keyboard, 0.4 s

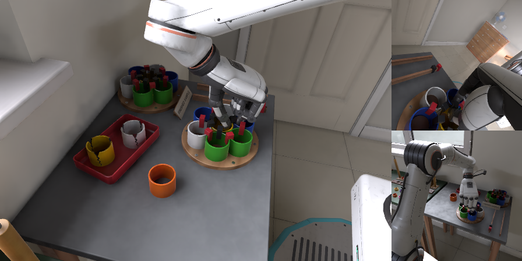R 111 429 514, 6 100 2, 97 -6 23, 0, tips 22 51 175, 23 81 177, 9 64 89, -14 60 80, -32 59 73. Base. Camera 493, 3 67 74, 100 -5 0

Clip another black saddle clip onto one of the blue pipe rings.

> f9 x1
